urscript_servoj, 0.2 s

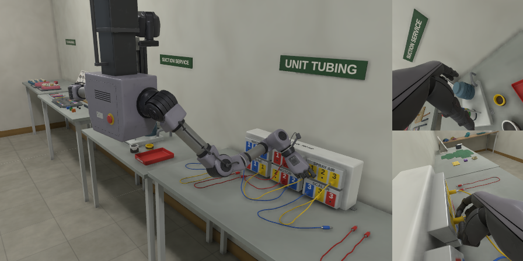R joints 27 28 73 -15 -85 132, 561 -626 123, 61 -24 -76, -56 -80 -20, 0, tips 7 44 106, 22 61 110, 5 44 64, -12 43 57, -28 40 52. L joints -2 81 132 36 -77 46, 468 482 298, 9 34 -94, -98 -12 -14, 96, tips 15 12 123, 26 -105 124, 5 -106 125, -16 -106 122, -40 -102 103. Torso joints 460. Base. Camera -695 -1104 730, 69 66 -31, 69 -72 1
servoj([0.4749, 0.4903, 1.2712, -0.2611, -1.4793, 2.2959]) # right
rq_move(255) # right
set_thumb([0.007, 0.044, 0.106]) # right
set_index([0.022, 0.061, 0.110]) # right
set_middle([0.005, 0.044, 0.064]) # right
set_ring([-0.012, 0.043, 0.057]) # right
set_little([-0.028, 0.040, 0.052]) # right
servoj([-0.0337, 1.4100, 2.2956, 0.6349, -1.3478, 0.8111]) # left
rq_move(0) # left
set_thumb([0.015, 0.012, 0.123]) # left
set_index([0.026, -0.105, 0.124]) # left
set_middle([0.005, -0.106, 0.125]) # left
set_ring([-0.016, -0.106, 0.122]) # left
set_little([-0.040, -0.102, 0.103]) # left
set_torso([0.460])
set_base([0.000, 0.000, 0.0000])

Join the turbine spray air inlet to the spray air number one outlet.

servoj([0.4381, 0.5041, 1.3160, -0.2455, -1.4848, 2.3061]) # right
set_thumb([0.013, 0.036, 0.108]) # right
set_index([0.022, 0.057, 0.109]) # right
set_middle([0.005, 0.043, 0.073]) # right
set_ring([-0.012, 0.042, 0.063]) # right
set_little([-0.028, 0.039, 0.057]) # right
servoj([-0.0236, 1.3945, 2.2945, 0.6325, -1.3593, 0.7964]) # left
set_base([0.000, 0.000, 0.0007])
